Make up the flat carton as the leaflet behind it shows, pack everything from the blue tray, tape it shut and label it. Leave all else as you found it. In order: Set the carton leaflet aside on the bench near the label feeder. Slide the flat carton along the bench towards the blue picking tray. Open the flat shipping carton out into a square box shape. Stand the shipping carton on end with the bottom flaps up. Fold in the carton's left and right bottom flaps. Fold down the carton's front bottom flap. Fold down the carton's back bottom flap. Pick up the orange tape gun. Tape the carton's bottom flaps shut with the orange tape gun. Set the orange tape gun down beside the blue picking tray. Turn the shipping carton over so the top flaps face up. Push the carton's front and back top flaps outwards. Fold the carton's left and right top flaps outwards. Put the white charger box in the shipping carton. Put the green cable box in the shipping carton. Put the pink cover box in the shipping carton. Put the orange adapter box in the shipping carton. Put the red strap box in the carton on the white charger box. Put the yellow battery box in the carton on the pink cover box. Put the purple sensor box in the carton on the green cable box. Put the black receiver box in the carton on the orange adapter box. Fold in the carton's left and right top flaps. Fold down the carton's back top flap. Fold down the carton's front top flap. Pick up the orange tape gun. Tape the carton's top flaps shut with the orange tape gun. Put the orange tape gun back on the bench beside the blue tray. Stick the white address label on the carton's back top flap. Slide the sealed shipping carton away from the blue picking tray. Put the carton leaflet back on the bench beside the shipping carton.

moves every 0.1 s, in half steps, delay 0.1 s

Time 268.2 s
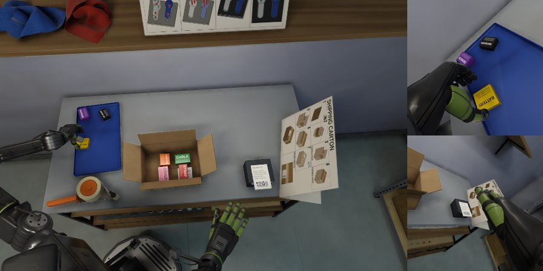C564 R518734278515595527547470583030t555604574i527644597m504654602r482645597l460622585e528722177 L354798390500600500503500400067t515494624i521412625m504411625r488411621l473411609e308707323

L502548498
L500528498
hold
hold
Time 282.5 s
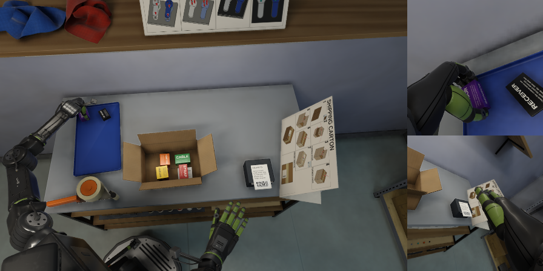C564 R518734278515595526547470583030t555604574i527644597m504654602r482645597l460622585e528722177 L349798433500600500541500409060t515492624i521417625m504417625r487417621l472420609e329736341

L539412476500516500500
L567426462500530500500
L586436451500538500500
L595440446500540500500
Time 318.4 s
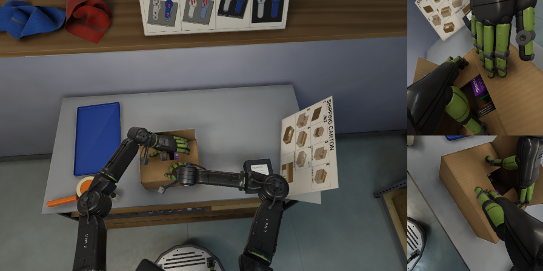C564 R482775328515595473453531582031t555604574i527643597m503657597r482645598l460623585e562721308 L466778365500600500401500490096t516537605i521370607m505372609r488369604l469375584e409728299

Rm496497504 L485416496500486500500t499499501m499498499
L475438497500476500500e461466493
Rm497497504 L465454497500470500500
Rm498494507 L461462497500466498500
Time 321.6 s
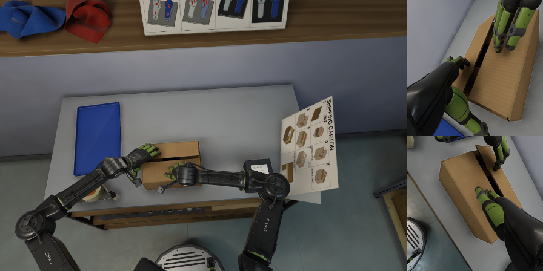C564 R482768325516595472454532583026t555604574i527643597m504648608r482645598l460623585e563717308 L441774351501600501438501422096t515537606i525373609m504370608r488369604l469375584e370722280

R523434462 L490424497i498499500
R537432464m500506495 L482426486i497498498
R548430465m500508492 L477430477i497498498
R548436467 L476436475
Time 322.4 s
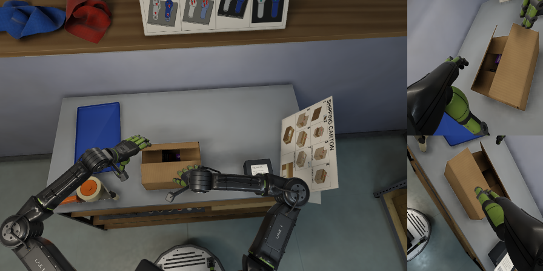C564 R494747313517594471454534582028t555604574i527643597m505650606r482645598l460623585e573708303 L435751347500600500438500422096t515537606i521370607m504370608r488369604l469375584e366712276

hold
hold
R501498494 L501496496
L503496495
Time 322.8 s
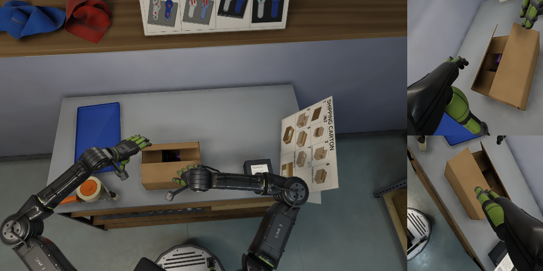C564 R494747313517594470454534582028t555604574i527643597m505650606r482645598l460623585e573708303 L435751347500600500438500422096t515537606i521370607m504370608r488369604l469375584e366712276

hold
hold
hold
Rm500501498 L500498498
Rt505497501i500498502
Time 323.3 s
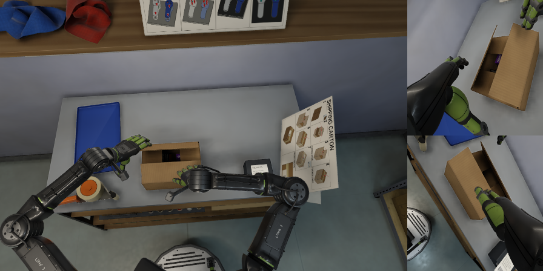C564 R494747313517594470454534582027t555604574i527643597m505649607r482645598l460623585e573708303 L436751347500600500438500422096t515537606i521370607m504370608r488369604l469375584e366712276

Rt518482511i498493508m499492506r500497503l500500501
Rt522453529i496479518m499484511r502489510l502498503
Rt501425544i495470523m499470515r503477518l506491510
Rt459409541i496476516m500469511r504468520l510485515
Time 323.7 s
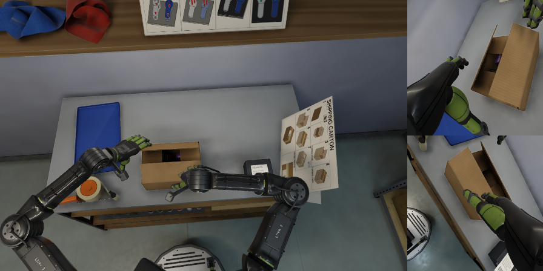C564 R494748313517594470454534582058t573550610i522620617m504625622r485629611l464618591e573708303 L436751347500600500438500422096t515537606i521370607m504370608r488369604l469375584e366712276

Rt444426524i498486508m500475505l509487512
Ri499490504r502485507
Rt476480498r501494502l502498502
Rt489491497l501497502
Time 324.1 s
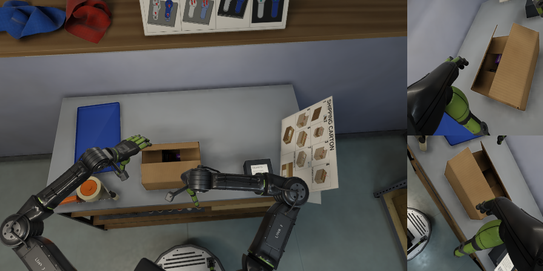C564 R494748313517594470454534582096t522492625i521604625m504607625r487609622l471607600e573708303 L436751347500600500438500422096t515537606i521370607m504370608r488369604l469375584e366712276

R494480515502506514500l501497502 L501496494500488500500
R486454540507514535500r500499500e532502481 L502492486500468500500
R482440555511520547500t499500500l501499501 L501490482500454500500
R480434559511522551500 L503490479500450500500
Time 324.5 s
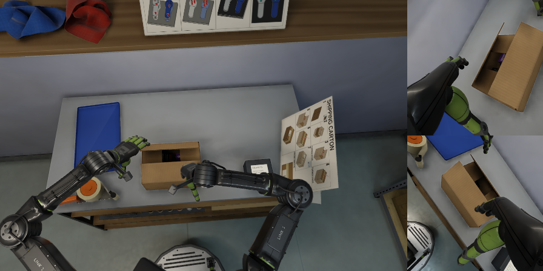C564 R490740321494596474456521587096t516488623i521602625m504607625r487607622l472605602e578708300 L436750345500600500455500411096t515537606i521370607m504370608r488369604l469375584e366710275

R478436560511522551500 L503490479500450500500e507476503
R478438560511522551500 L501490482500450500500
R478440560511522551500 L501490482500452500500
R476440558512522553500 L501492482500452500500
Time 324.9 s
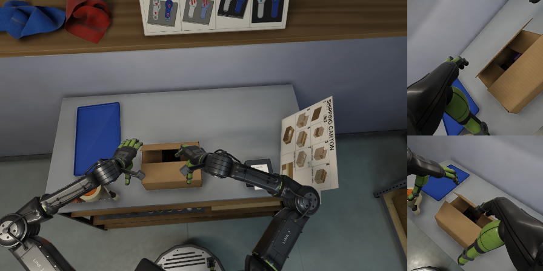C564 R483726335454588485467498594096t515488623i521602625m504607625r487607622l472604602e582713297 L436749341500600500491500400096t515537606i521370607m504370608r488369604l469375584e368706276

R476440558511522551500 L502494486500464500500
R476442558511522551500 L501496492500484500500
R472442557511522551500
R472442557511522551500e486526512 Le502500502
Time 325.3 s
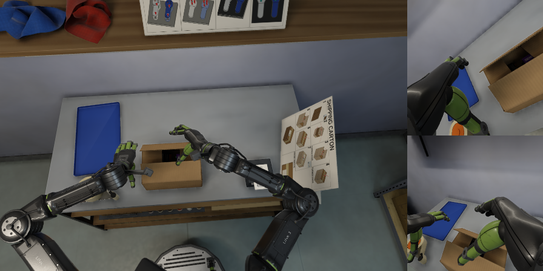C564 R477712349423564502487482597096t515488623i521602625m504607625r487607622l472604602e582719297 L436748340500600500507500400096t515537606i521370607m504370608r488369604l469375584e370705278

R472442557513522551500
R470444557513522551500
R470444557511522551500
R468444557511522551500
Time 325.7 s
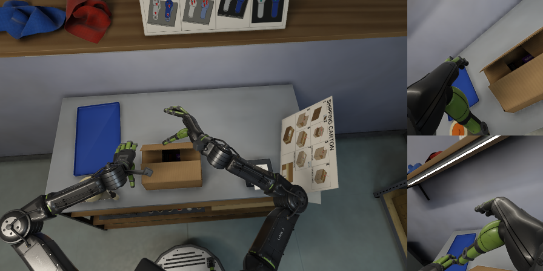C564 R469697365406526522515473595096t515488623i521602625m504607625r487607622l472604602e574727302 L436748340500600500507500400096t515537606i521370607m504370608r488369604l469375584e370704278

R475458540508516539500
R488482516
hold
hold
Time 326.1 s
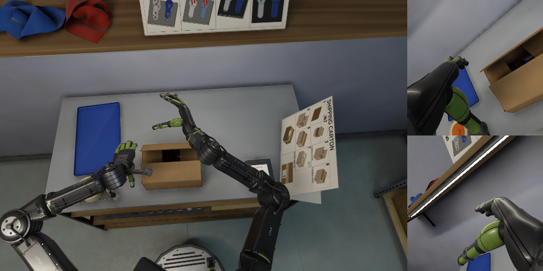C564 R467692369405513527523473594096t515488623i521602625m504607625r487607622l472604602e566734305 L436748340500600500507500400096t515537606i521370607m504370608r488369604l469375584e370704278

hold
R502498498 B500503500
B499511499
B498522497
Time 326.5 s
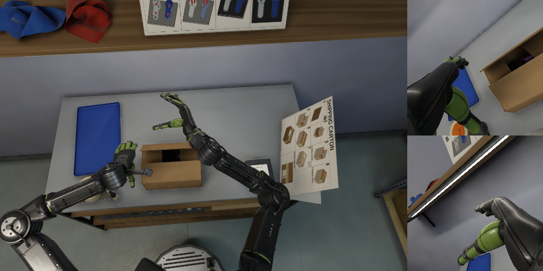C564 R466693369405513527523473594096t515488623i521602625m504607625r487607622l472604602e564734304 L435748339500600500506500400096t515537606i521370607m504370608r488369604l469375584e368704278

R489496495502502500500 L491498495 B496532496
B495541495
R489498493500500500500 B495548494
B495554493
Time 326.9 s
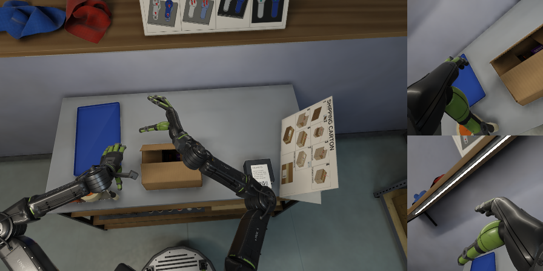C564 R451692365405513529525473593096t515488623i521602625m504607625r487607622l472604602e548734300 L419748336500600500505500400096t515537606i521370607m504370608r488369604l469375584e352704275

B494557493
B494559492
B494558492
B494556493
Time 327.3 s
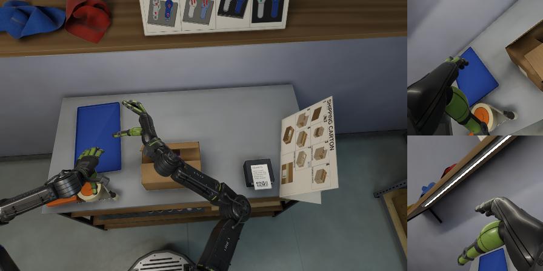C564 R427692360406513532527473592096t515488623i521602625m504607625r487607622l472604602e526734292 L395748332500600500502500400096t515537606i521370607m504370608r488369604l469375584e329704273

B494551494
B495545494
B496538495
B497529497
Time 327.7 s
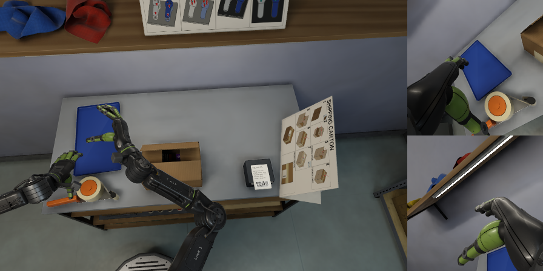C564 R410692356407513533529473592096t515488623i521602625m504607625r487607622l472604602e507734287 L377748329501600500501500400096t515537606i521370607m504370608r488369604l469375584e310704271

B498518498
B499507499
L508496499500500502500
hold
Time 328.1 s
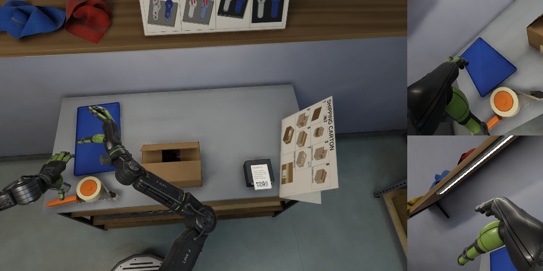C564 R408693356407512533529473592096t515488623i521602625m504607625r487607622l472604602e503734286 L376748329500600500501500400096t515537606i521370607m504370608r488369604l469375584e306704271

L502498498
hold
hold
hold
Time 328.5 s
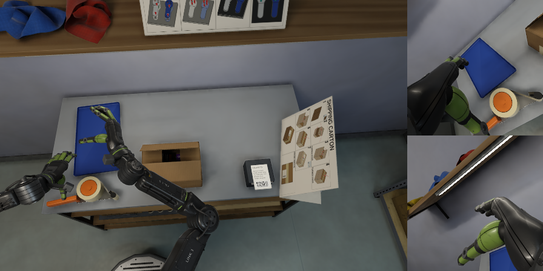C564 R408692356407513533529473592096t515488623i521602625m504607625r487607622l472604602e503734286 L375748329500600500501500400096t515537606i521370607m504370608r488369604l469375584e306704271

hold
hold
hold
R502504498e498508500 L502504498e502508502
